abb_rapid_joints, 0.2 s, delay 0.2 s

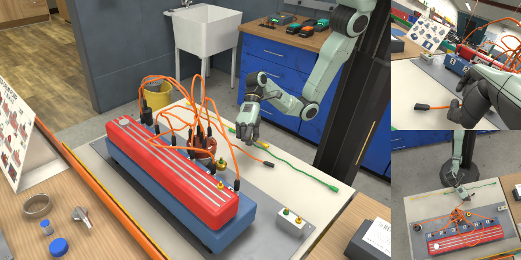R joints -5 10 120 39 -93 -19, 544 200 896, -2 32 -95, 72 66 21, 10, tips 23 36 128, 23 77 130, 8 53 89, -13 49 80. Torso joints 569. Base. Camera 982 1008 1618, -20 -78 -59, -97 25 -1
MoveAbsJ [-4.5,10.4,120.2,38.5,-93.0,-19.1], vmax, fine, tool0;
g_MoveTo 10.1;
Set_thumb [22.5,35.7,128.4];
Set_index [23.4,77.4,130.3];
Set_middle [8.2,52.5,89.2];
Set_ring [-13.5,48.5,79.7];
Set_torso [568.5];
Set_base [0.0,0.0,0.0];

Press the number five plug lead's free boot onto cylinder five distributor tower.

MoveAbsJ [-10.6,10.0,118.7,37.2,-97.4,-29.7], vmax, fine, tool0;
Set_thumb [23.0,35.3,128.4];
Set_index [23.8,77.2,130.3];
Set_middle [8.2,52.3,89.1];
Set_ring [-13.5,48.5,79.2];
